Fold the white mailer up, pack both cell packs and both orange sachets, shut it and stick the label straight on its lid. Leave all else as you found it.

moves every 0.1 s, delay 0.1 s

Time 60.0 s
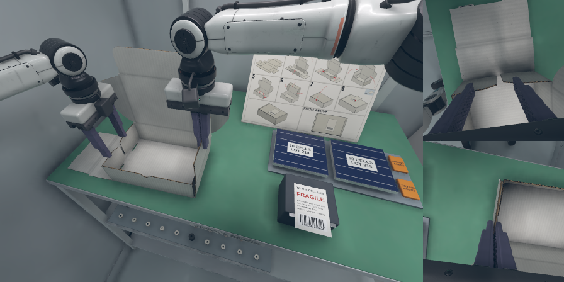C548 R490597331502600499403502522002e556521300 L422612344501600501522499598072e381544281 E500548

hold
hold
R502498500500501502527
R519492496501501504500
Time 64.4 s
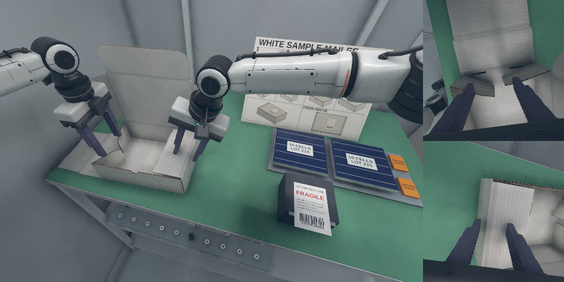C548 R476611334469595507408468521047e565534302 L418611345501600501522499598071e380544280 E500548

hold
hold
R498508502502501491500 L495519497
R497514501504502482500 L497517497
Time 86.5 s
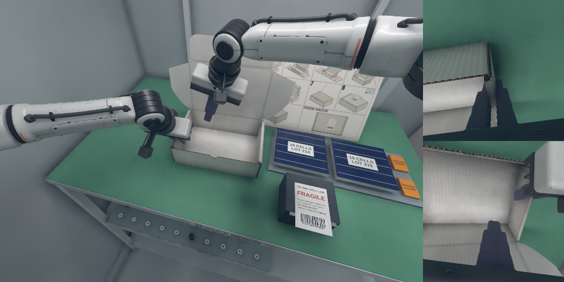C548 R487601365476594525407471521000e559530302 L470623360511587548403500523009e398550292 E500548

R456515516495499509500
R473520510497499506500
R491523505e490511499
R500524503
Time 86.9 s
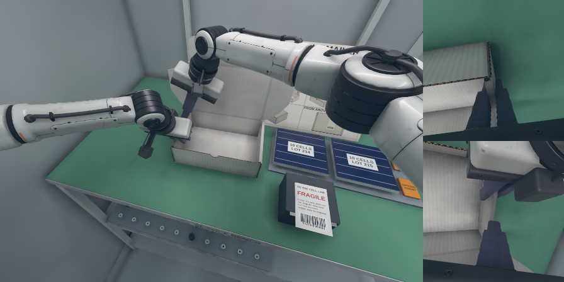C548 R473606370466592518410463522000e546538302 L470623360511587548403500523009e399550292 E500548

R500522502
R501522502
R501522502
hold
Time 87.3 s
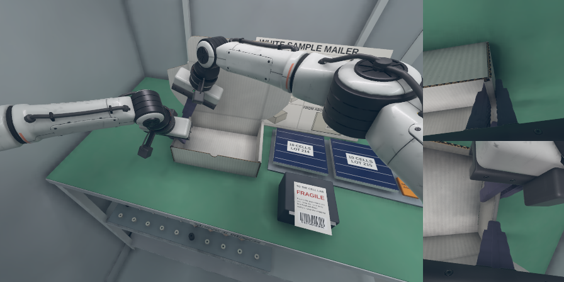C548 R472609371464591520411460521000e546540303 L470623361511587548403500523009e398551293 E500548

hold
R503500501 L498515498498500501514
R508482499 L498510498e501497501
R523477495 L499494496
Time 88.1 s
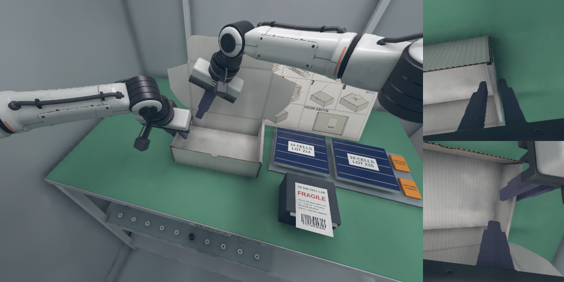C548 R488602366466592520410462521000e566533301 L470612358511588547403500523023e397544292 E500548

R526499496505494496540e525495493 L500487500500521512500
R520500498507493496540e520497494 L504496499500526515500
R520500499507493496540e518496494 L507498499501527516500
R520501499507493496521e518496493 L508500498501527516500
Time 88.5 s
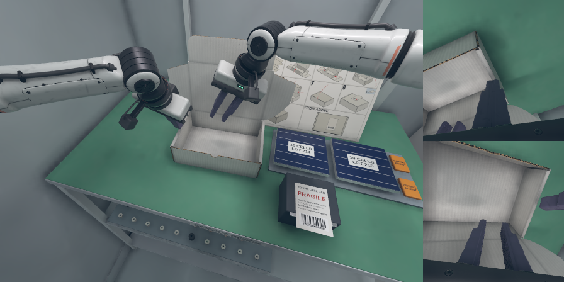C548 R501601363467591524407464511039e580530298 L471604358509589544414485548000e399538293 E500548

R520501499507493497500e519496492 L507500499501527515500
R520500498507493497500e519498492 L507500499501527515500
R519499498508493496500e519498491 L508501498501527516500
R519500498508493496500e519498490 L507501499501527516500
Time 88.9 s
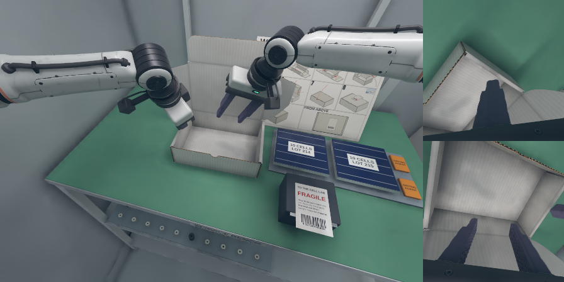C548 R510601363469590531405468497060e588528294 L474603357506590542447467578000e404534295 E500548

R518500499507494497500 L507501499500525514500
R511500499504496498500 L504500499500515508500
hold
hold
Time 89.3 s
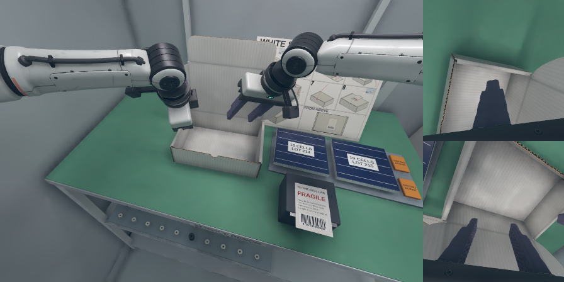C548 R517600362470588537405474486060e595528291 L477603356502591542483459590000e408532297 E500548

L500501500500500500500
hold
hold
R500499500 L500500500
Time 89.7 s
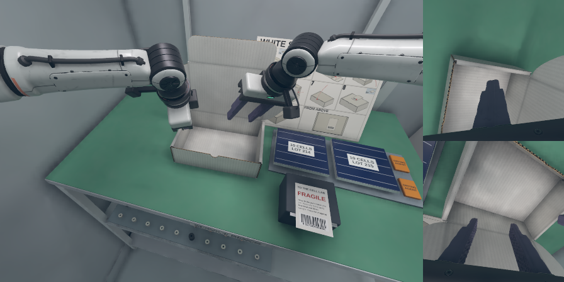C548 R517600362470588537405474486060e595528291 L477604356502591542484459590000e408532297 E500548

R501498499 L500499499
hold
L500500499
hold
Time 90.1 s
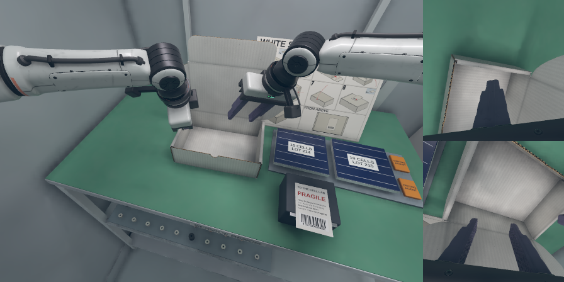C548 R518600362470588537405474486060e595527290 L477603356502591542483459590000e408531297 E500548

hold
B500500499
B500500492
B500500478
R501500500 L502500500 B500500462
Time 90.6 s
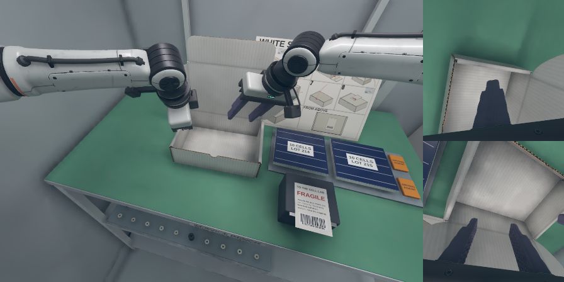C548 R518600362470588537405474486060e595527290 L477603356502591542483459590000e408532297 E500548

R502500500 B500500449
L502500500 B500500440
B500500434
B500500431
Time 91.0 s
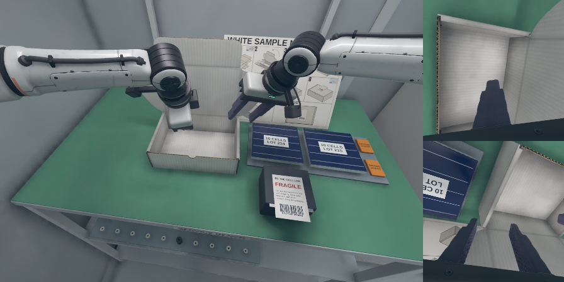C548 R518600362470588537405474486060e598527288 L478603356502591542483459590000e411532299 E500548

R501500500 B500500433
B500500439
B500500448
R499500500 B500500460
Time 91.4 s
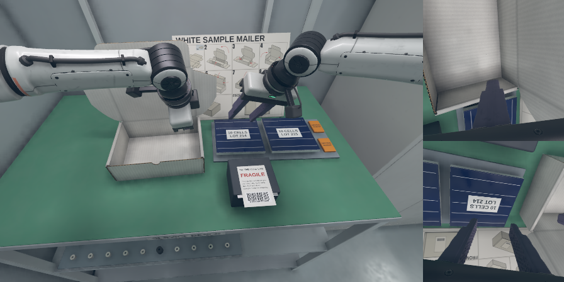C548 R518600362470588537405474486060e596527290 L478603356502591542483459590000e408532297 E500548

R498500500 B500500475
L499500500 B500500490
R498500500 L498500500
hold
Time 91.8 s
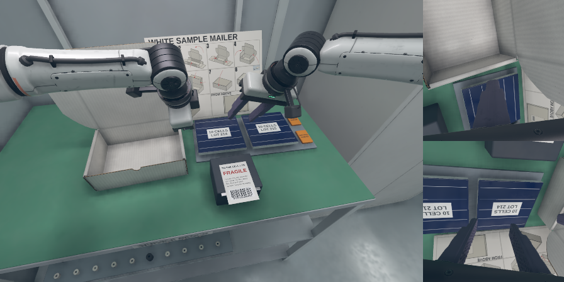C548 R518600362470588537405474486060e595527291 L477603356502591542483459590000e408532297 E500548

hold
hold
R497512513 L500511513
R495525524 L499523524
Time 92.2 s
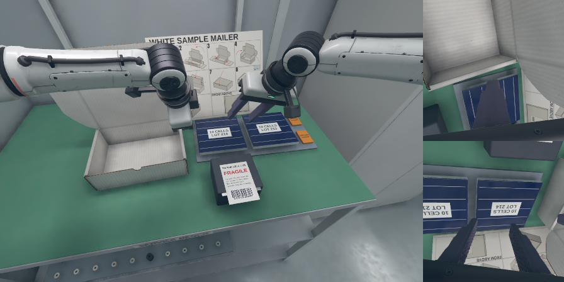C548 R517600363470588537405474486060e594529292 L477604357502591542483459590000e409533298 E500548

R496537518 L499533519
R499538507 L500534508
R500524501 L501521501
L500507500
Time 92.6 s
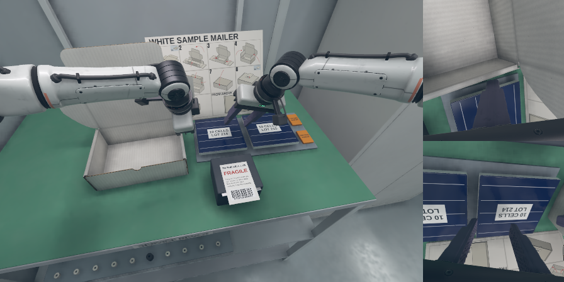C548 R516615369470588537405474486060e589537294 L477617363502591541483460590000e412540298 E500548

hold
hold
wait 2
L500499500
hold
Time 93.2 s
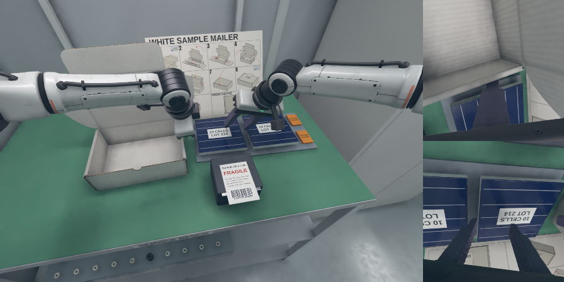C548 R516615369470588537405474486060e589537295 L477618363502591542483459590000e412540299 E500548

hold
hold
R500509500e498501501 L500508500
R500517500 L500516500
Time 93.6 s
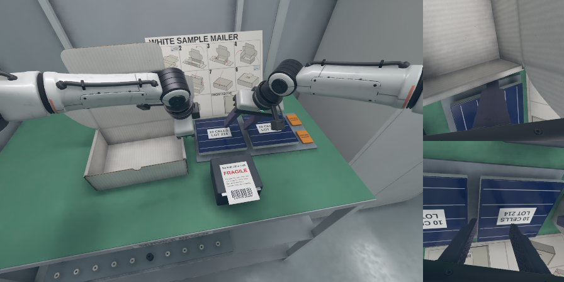C548 R516616369470588537405474486060e589537295 L477618363502591542483459590000e412540299 E500548

R500515500 L501516500
R499509500 L502509501
R497504499 L505504501
R494501499 L507501501
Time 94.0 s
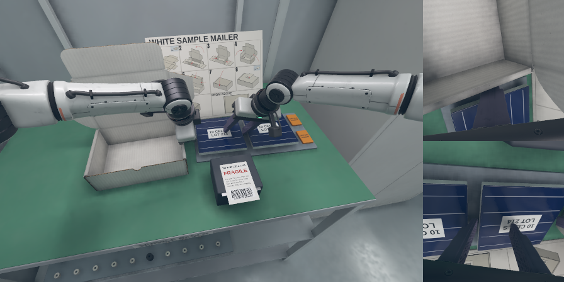C548 R516622369470588537405474486060e588539295 L478623364502591542483459590000e413543299 E500548

R493500499 L508500501
R493499499 L507499501
R492495498 L508495500e506494502
R493488497 L508488498
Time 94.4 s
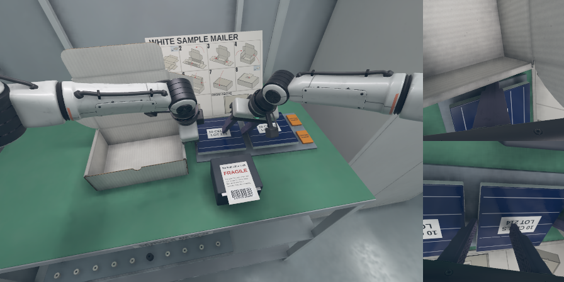C548 R515622369472588537404475487061e587539296 L479624364500591541483459590000e416544299 E500548

R493476492 L508476492
R494466485 L509466485
R496458475 L511459476
R497458469e520477487 L512459470
